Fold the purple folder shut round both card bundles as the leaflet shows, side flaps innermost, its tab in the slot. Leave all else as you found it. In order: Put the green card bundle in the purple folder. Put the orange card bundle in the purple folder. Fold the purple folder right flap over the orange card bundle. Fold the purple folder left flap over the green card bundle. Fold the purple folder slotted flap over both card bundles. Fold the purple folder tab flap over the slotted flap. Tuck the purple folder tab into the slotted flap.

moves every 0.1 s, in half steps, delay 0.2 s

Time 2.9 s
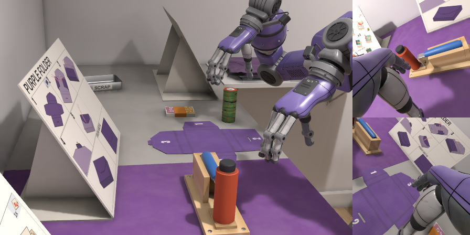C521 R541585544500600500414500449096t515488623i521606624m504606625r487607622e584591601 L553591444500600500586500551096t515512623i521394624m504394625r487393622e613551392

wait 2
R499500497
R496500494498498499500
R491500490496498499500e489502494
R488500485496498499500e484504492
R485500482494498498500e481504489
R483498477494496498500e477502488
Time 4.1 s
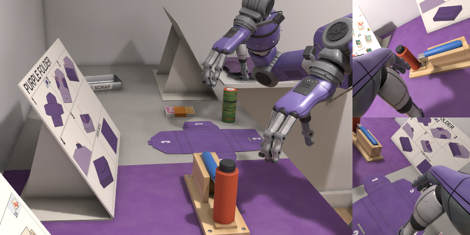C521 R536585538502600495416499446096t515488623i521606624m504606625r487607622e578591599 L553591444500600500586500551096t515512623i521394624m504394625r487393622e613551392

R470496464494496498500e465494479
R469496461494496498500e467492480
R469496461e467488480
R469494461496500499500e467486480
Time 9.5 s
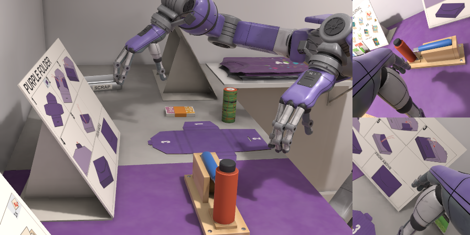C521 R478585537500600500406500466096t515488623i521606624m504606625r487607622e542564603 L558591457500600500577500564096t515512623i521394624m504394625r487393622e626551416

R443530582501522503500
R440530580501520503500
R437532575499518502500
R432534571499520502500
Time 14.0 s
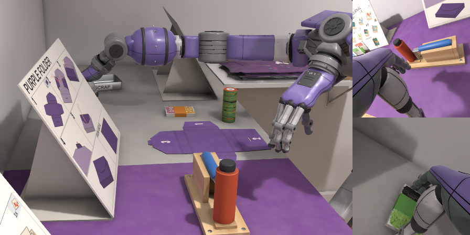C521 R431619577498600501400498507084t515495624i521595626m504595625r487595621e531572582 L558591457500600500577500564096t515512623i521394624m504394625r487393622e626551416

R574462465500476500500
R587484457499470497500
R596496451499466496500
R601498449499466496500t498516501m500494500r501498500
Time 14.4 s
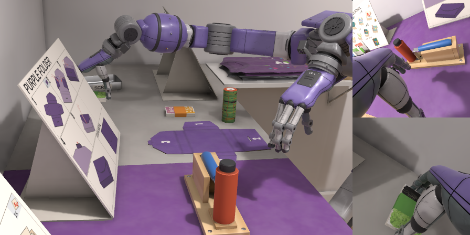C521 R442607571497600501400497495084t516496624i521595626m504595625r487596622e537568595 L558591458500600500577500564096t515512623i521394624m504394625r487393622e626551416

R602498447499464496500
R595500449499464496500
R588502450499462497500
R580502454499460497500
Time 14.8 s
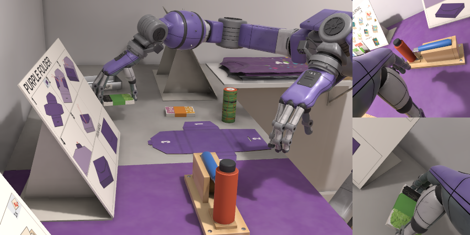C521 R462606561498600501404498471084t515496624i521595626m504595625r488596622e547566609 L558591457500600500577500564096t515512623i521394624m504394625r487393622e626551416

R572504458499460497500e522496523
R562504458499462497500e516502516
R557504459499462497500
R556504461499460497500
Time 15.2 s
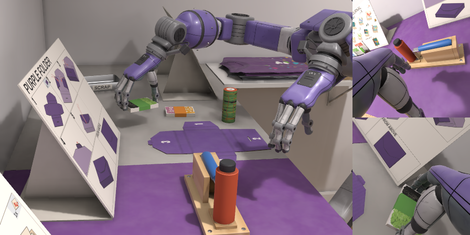C521 R478607552498600501416499446084t514496624i521595626m504595625r488596622e554563615 L558591457500600500577500564096t515512623i521394624m504394625r487393622e626551416

R558504463499460497500
R556502462498462499500
R556504461498462499500
R558504461500460500500
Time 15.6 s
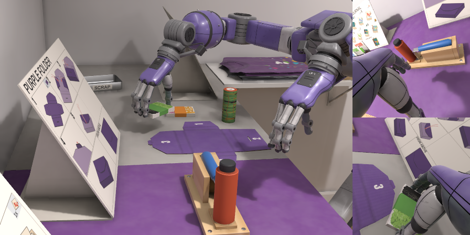C521 R490608544499600500435499424084t514496624i521595626m504595625r488596622e556563617 L558591457500600500577500564096t515512623i521394624m504394625r487393622e626551416

R558504463500460500500t500516502r500497500
R556502462498462499500
R556502462499462497500
R556504461501460498500
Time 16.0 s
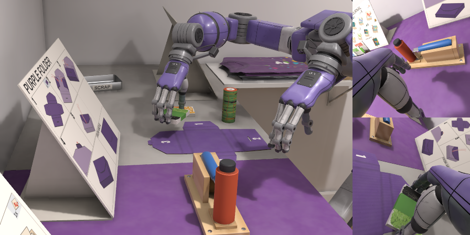C521 R502608536498600499458499409084t514496624i521595626m504595625r488596622e556563617 L558591457500600500577500564096t515512623i521394624m504394625r487393622e626551416

R556504461500460500500
R554504462498462499500
R555504464498464499500
R556504462501462498500
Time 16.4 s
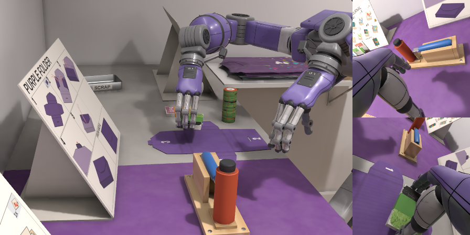C521 R514609528499600499486499401084t515496624i521595626m504595625r488596621e554564616 L558591457500600500577500564096t515512623i521394624m504394625r487393622e626551416

R550502467501466498500
R531500479500480500500
hold
R500500500
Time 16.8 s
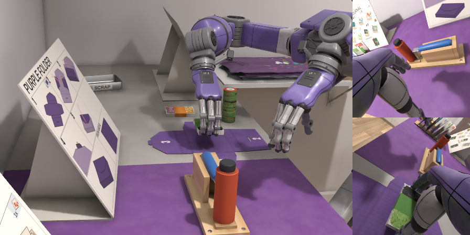C521 R525610520500600499511499401084t515496624i521595626m504595625r488596621e550565612 L558591457500600500577500564096t515512623i521394624m504394625r487393622e626551416

hold
hold
hold
L501500498
R499500496500498500500 L501500496 B500500498
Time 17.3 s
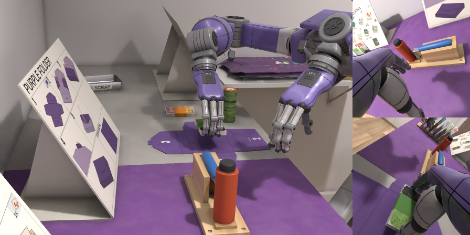C521 R525610520500600499511499401084t515496624i521595626m504595625r488596621e550565612 L558591457500600500577500564096t515512623i521394624m504394625r487393622e626551416

R499500491 L504500495500498500500 B500500496
R500500487500498500500 L505500491 B499500495
R501500485500498500500 L507500487500496500500 B499499493
R502498482500496500500 L509500486 B498499492
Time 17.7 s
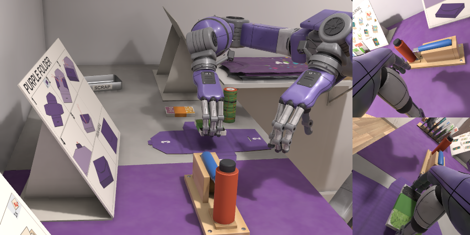C521 R525610520500600499511499401084t515496624i521595626m504595625r488596621e549565612 L558591457500600500576500564096t515512623i521394624m504394625r487393622e626551416

R501500479500496500500t501515502m501494501r499497500 L510500484500496500500 B498499490
R500500475500496500500 L511500481500496500500 B498499489
R501500473500494500500 L512500477500494500500 B498499487
R500500470500494500500 L513500475500494500500 B498499486
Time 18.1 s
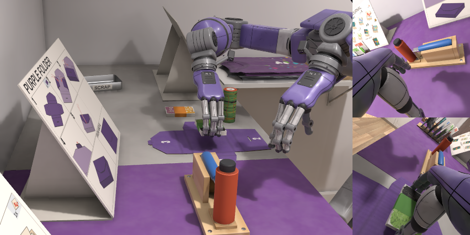C521 R525610520500600499512499401084t515496624i521595626m504595626r487596621e549566612 L558591457500600500576500564096t515512623i521394624m504394625r487393622e626552415

R501500466500494500500 L516500474500494500500 B498499484
R503498463500494500500t499515502m500495500r501497501e475498474 L518500473500494500500 B497498483
R501500460500492500500e475498470 L517500470500492500500 B497498482
R501498460497492501500 L520498469500492500500 B497498481
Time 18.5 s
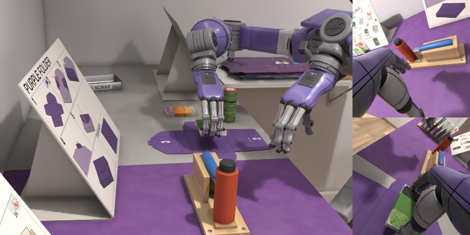C521 R525610520500600499512499401084t516495625i521595626m504595626r487595621e547568612 L559591457500600500577500564096t515512623i521394624m504394625r487393622e626552415

R503502456500492500500 L520500467500492500500 B497499479
R502500452500492500500t498515501r500498500 L522500463500492500500 B496498478
R504498453500490500500 L522500463500490500500 B496498478
R504498453499490502500 L522500463498490499500e531496484 B496498477
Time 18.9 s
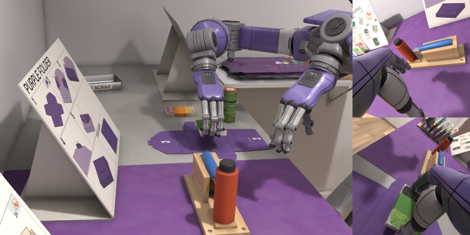C521 R525610520500600499512499401084t516495625i521595626m504595626r488595622e547568612 L559591457499600500577500564096t515512623i521394624m504394625r487393622e625553414

R503500450499490502500 L524500462498490499500 B497498476
R504500448500490500500 L525500460500490500500 B497498476
R502500446500490500500 L524500457501490498500 B496498476
R502500446498490499500 L524500457501490498500 B495498475
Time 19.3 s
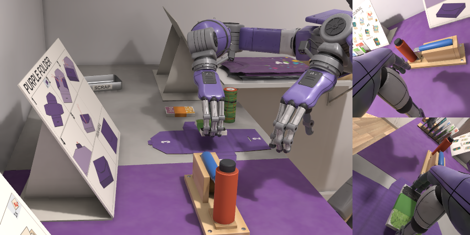C521 R525610520499600499512499401084t515496624i521595626m504595626r487596622e546570612 L559591457499600499576501565096t515512623i521394624m504394625r487393622e625553415

R504500446498490499500 L525498458500490500500 B496498475
R502500446500490500500 L527500459500490500500 B496497474
R503500444500490500500e475496451 L525502458500490500500 B496497474
R504500446500490500500 L525500460500490500500 B496498474
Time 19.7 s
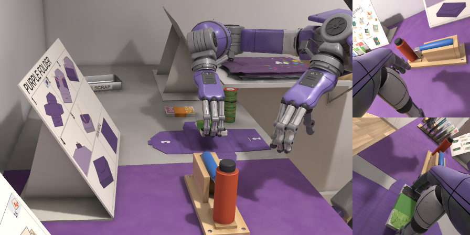C521 R525610519500600498512498401084t515496624i521595626m504595626r487596622e547572612 L559591457500600500576500565096t515512623i521394624m504394625r487393622e625555415

R504498448499490502500 L525498458500490500500 B496498475
R502500446499490502500 L526500456500490500500 B496498475
R502500446500490500500 L525502458500490500500e539502486 B496498475
R503500450500492500500 L522500461498490499500e538500488 B496498476
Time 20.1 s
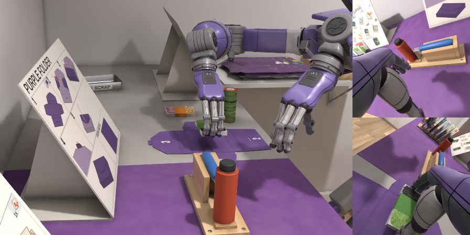C521 R525610519500600498512498401084t515496624i521595626m504595626r487596622e548571611 L559591457500600500576500565096t515512623i521394624m504394625r487393622e625556415

R503500450500492500500 L522500461500490500500e535500491 B496498477
R503500450499490502500 L524500462500490500500 B496498477
R503498455499490502500 L523500466500490500500 B496498478
R503500455500492500500 L521500465500492500500 B497498478
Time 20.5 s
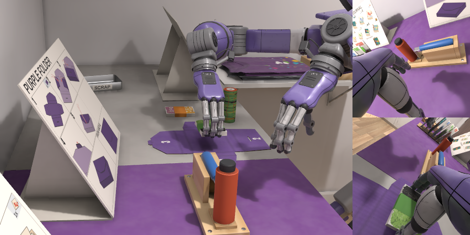C521 R525610519500600499512499401084t515496624i521595626m504595626r487596622e550572610 L559591457499600500576500565096t515512623i521394624m504394625r487393622e626557416

R502500458500492500500 L518500468500492500500 B497498480
R502500458500492500500e488494462 L518500468500492500500 B497498481
R503500463500494500500 L517500470498492499500 B497498482
R502498465500494500500 L518500473500494500500 B497499483
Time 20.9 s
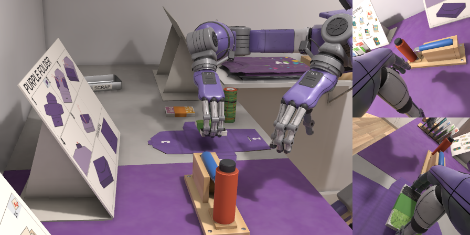C521 R525610519500600499512499401084t515496624i521595626m504595626r487596622e552572609 L559591457499600500576500565096t515512623i521394624m504394625r487393622e627558416

R501500466500494500500 L515500476500494500500 B497499485
R502500469500494500500 L512500477500494500500 B498499486
R501500473499494502500 L512500479500494500500 B498499487
R499500478 L510500482 B498499489
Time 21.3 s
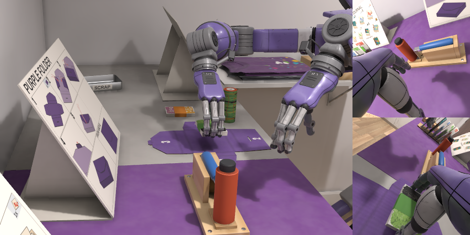C521 R526610519500600499512499401084t515496624i521595626m504595626r487596622e554572608 L559591457499600500576501565096t515512623i521394624m504394625r487393622e628559417

R501500479500496500500t500515502i499492501 L510500484500496500500 B499499491
R502498484 L509500486 B499499492
R501500485 L504500489 B499499493
R499500491500498500500 L505500493500498500500 B499500495
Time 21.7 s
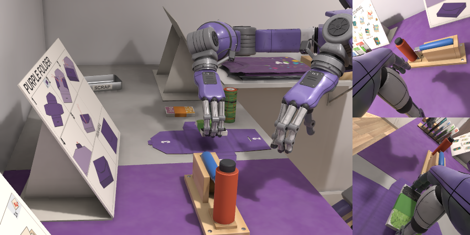C521 R526610519500600499512499401084t515495624i521595626m504595626r487596622e555572607 L559591457499600500576501565096t515512623i521394624m504394625r487393622e628560418

R500500494 L504500495 B499500497
hold
hold
hold
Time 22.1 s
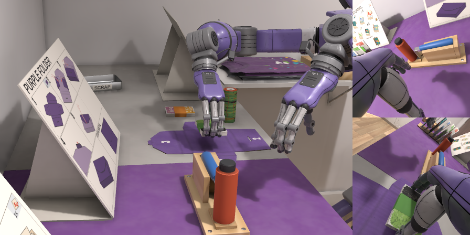C521 R526610519500600499512499401084t515495624i521595626m504595626r487596622e556572607 L559591457499600500576501565096t515512623i521394624m504394625r487393622e628560418

R499514502
R501528503
R501536504498500499500
R501536504
R501538503
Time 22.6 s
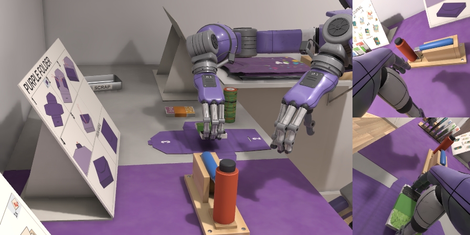C521 R526613520500600499512499401084t515495624i521595626m504595626r487596622e557573607 L559591457499600500576501565096t515512623i521394624m504394625r487393622e628560418

R500534500
R500522500
hold
hold
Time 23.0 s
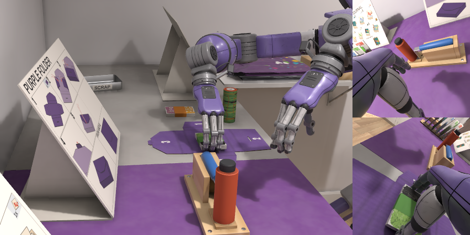C521 R526620520500600498512498401084t515495624i521595626m504595626r487596622e557578608 L559591457499600500576501565096t515512623i521394624m504394625r487393622e628560418

Rt500508501i500496500m500497500r500499500
Rt501500500i501500500m501500500r501500500
Rt500499500i500501500m500501500r500501500
Rt500499500i500502500m500502500r500502500
Rt500499500i499502500m500503500r500503500
Rt500498500i500503500m500504500r500503500
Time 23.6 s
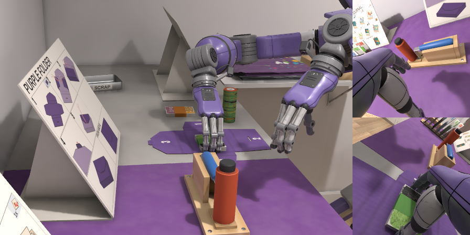C521 R526621520500600498512498401088t515493624i521596626m504596625r488596622e557578608 L559591457499600500576501565096t515512623i521394624m504394625r487393622e628560418

Rt500494499i500507499m500511500r500509500
Rt500494498i500507499m500512500r500507500
Rt500495498m500511499r500505500
Rt500499499
Rt500501501
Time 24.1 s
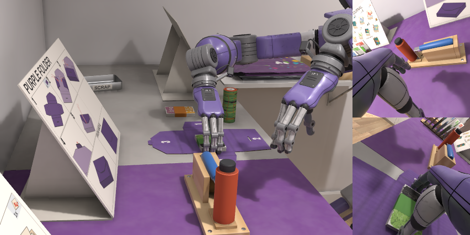C521 R526621520500600498512498401096t515488623i521604625m504606626r487605622e557578608 L559591457499600500576501565096t515512623i521394624m504394625r487393622e628560418

Rm500497500
Rm500495501
Ri501501500
Rt501501500 L495502507500508500500
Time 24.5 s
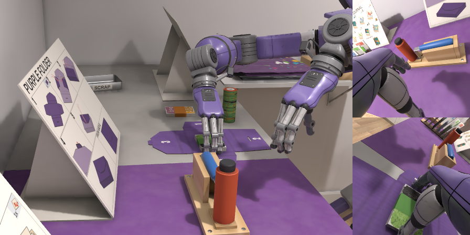C521 R526621520500600498512498401096t515487623i521604625m504610625r487607622e557579608 L559591457499600500576501565096t515512623i521394624m504394625r487393622e628560418

L487506519500524500500
Ri500501500 L482508527500536500500
Rm500499500 L481510529500538500500
R498484506500506500500 L480510531500540500500
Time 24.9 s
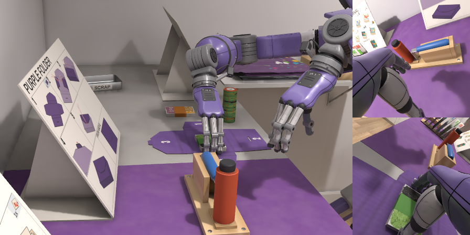C521 R526621520500600498512498401096t515488623i521605624m504607625r487607622e557578608 L558592459499600500581501559096t515512623i521394624m504394625r487393622e628560418

R494454517501514498500 L479510531500540500500
R490442528501524498500e505462534 L480510531502540501500
R487458538500532500500 L480508531502538501500
R485474543502538501500 L480508531500538500500
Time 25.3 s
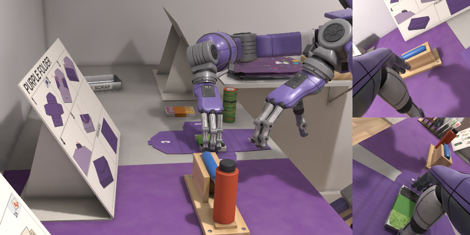C521 R525617522500600498507498400096t516488623i521604625m504606625r487607622e557576610 L554594465500600499594500533096t515512623i521394624m504394625r487393622e627561418

R484480545503538499500t499500500 L479510531500538500500
R484480545503538499500 L479510531502540501500
R484482545500538500500 L479510531502540501500
R486482546500540500500 L480510531500540500500
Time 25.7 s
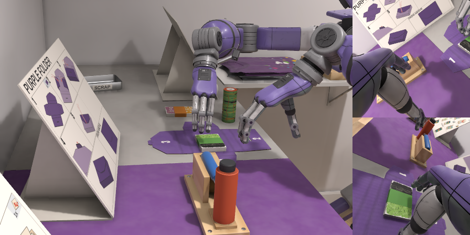C521 R522610530500600499482499402096t516488623i521604625m504606625r487607622e560571619 L549596472500600500600500506096t515512623i521394624m504394625r487393622e625562419

R486484546502538501500 L480510531500538500500e478498507
R487488548502538501500 L481510529500538500500e478498507
R486492552500538500500e521484537 L479510529501538503500e478502509
R487496559500538500500e526486541 L479512531502540501500
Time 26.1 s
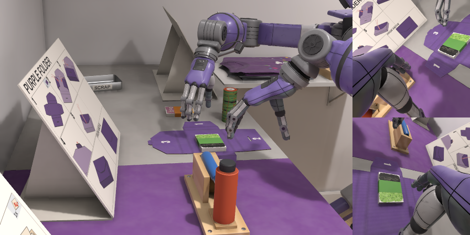C521 R519606540500600500455499411096t515488623i521604625m504606625r487607622e564568627 L545598478500600500597499477096t515512623i521394624m504394625r487393622e621563420

R489500562500538500500e526490539 L479514529500538500500
R489502562500538500500 L479516529498538499500
R488504564500538500500 L479518529498540499500
R489502562500538500500 L479518529500540500500
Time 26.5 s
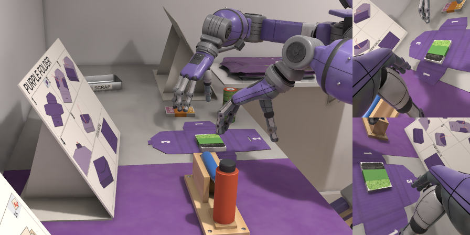C521 R516605552499600500432499426096t515488623i521604625m504606625r487607622e569565635 L541600484500600500587500450096t515512623i521394624m504394625r487393622e616564422

R488504564500538500500 L480520527500540500500
R489502562500538500500 L478520526498540499500
R488504564500538500500 L478522526498540499500
R488502564499538502500 L478524526498540499500
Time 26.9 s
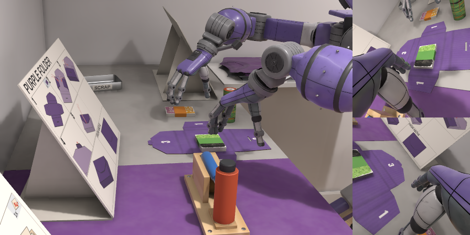C521 R514606565499600499415499448096t515488623i521604625m504606625r487607622e574565642 L536604490500600499569499428096t515512623i521394624m504394625r487393622e608566425

R489504562502538501500e520494520 L481522525498538499500e458508530
R489502562502540501500 L480522527498538499500e457506531
R489502562500538500500 L478522526498538499500
R491504550500530500500 L478524526498540499500
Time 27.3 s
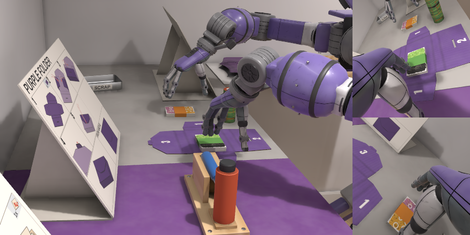C521 R511606578499600499404498474096t515488623i521604625m504606625r487607622e579565647 L532609496501600497545497411096t515512623i521394624m504394625r487393622e599569431

R495502526 L478522526498540499500
L484518520498530499500
L492508510
hold
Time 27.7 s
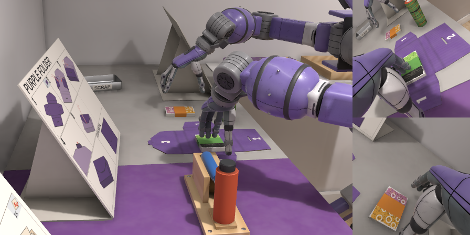C521 R510607588498600500400498494096t515488623i521604625m504606625r487607622e582565650 L527614501501600496518496402096t515512623i521394624m504394625r487393622e590571439

L501500498500500500500
hold
hold
hold
hold
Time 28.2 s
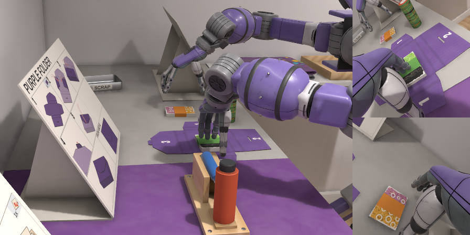C521 R510607588498600500400498493096t515488623i521604625m504606625r487607622e582565650 L527615502501600495512495401096t515512623i521394624m504394625r487393622e587572442

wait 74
R492520476500502500500
R482542455
R483562458499502502500
R491568478e486524485
R498550493e496514494
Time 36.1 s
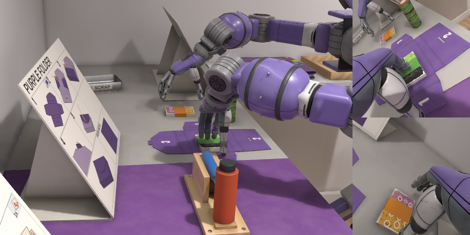C521 R507612582498600500400498494096t515488623i521604625m504606625r487607622e578567646 L527615502501600495512495401096t515512623i521394624m504394625r487393622e587572441

R499528497500500500500
R498512499
R500504500
hold
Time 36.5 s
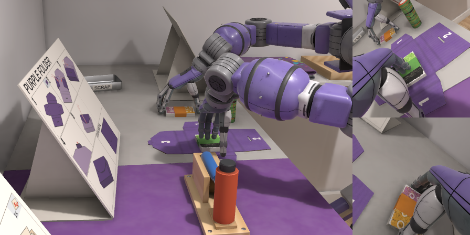C521 R507622580498600500400498495096t515488623i521604625m504606625r487607622e576571644 L527615502501600495512495401096t515512623i521394624m504394625r487393622e587572441

hold
Rt501500500
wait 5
Rt500509502i500497501m500497500r500497500
Rt500511502i500495501m500495500r500495500
Rm500495500
Rt500507500m500495500r500496500
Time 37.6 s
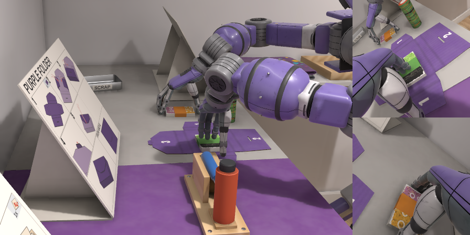C521 R507622580498600500400498495096t515489623i521603625m504606625r487606622e576571644 L527615502501600495512495401096t515512623i521394624m504394625r487393622e587572441

Rt500502500i500506498m500495500r500496500
Rm500495500r500496500
Rm500495500r500496500
Rm500495500r500496500
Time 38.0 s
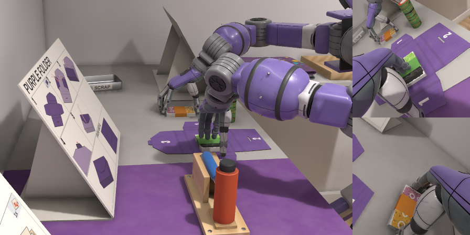C521 R507621580498600500400498495089t515495624i521599626m504599625r488600622e576571644 L527615502501600495512495401096t515512623i521394624m504394625r487393622e587572441

Rm500494500r500496500
Rt500509502i500501500m500499501r500501500
Rt500515502i500498501m500498501r500499500
Rt500521501i500495501m500497500
